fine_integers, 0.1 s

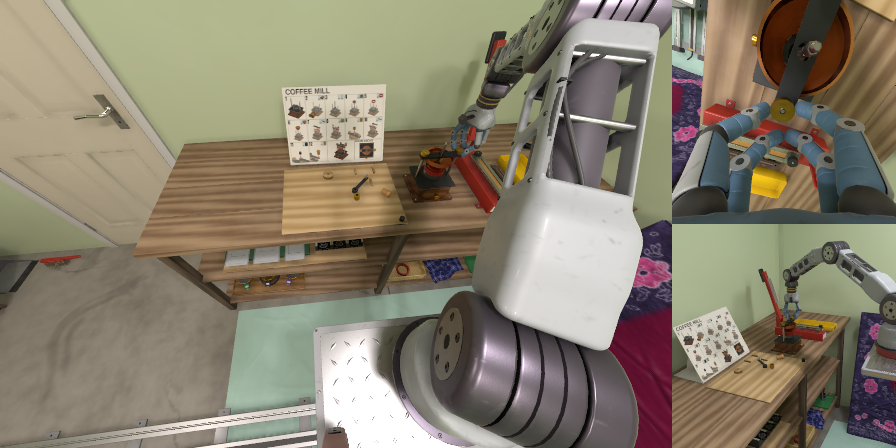R 830 -336 183, -2 0 -100, 93 38 -2, 26, tips 18 -22 147, 18 20 147, -18 7 147, -18 -8 147. Base. Head -6 54. Camera 195 183 672, 58 -6 -81, -10 -99 0
82989,-33616,18310,-17414,-25965,128,2566,1844,-2166,14656,1842,2000,14683,-1842,692,14712,-1842,-774,14697,0,0,0,-1006,9488

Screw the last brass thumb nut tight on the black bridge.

82992,-33615,18331,-17414,-25963,128,589,1844,917,12999,1842,-2242,11965,-1842,-3161,11593,-1842,3073,11579,0,-1,0,-1016,9483
